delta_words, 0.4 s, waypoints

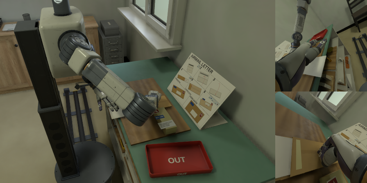R 102 816 984, 7 94 34, 19 -35 92, 0, tips 21 43 81, 18 42 122, 6 44 75, -10 40 66, -22 39 60. L -167 795 896, 26 93 -27, -64 37 67, 35, tips 68 -89 86, 27 -137 104, 5 -140 114, -17 -120 116, -36 -87 105. Base. Camera 854, 1 60 80, 100 -2 0

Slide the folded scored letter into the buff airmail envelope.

R down 7 near 3 tipnear 1t500501499i501496498m500500500r500500500l500500500 L right 1 up 1 away 1 close 33t486504501i490545523m499553511r501516504l497485495 B500499500
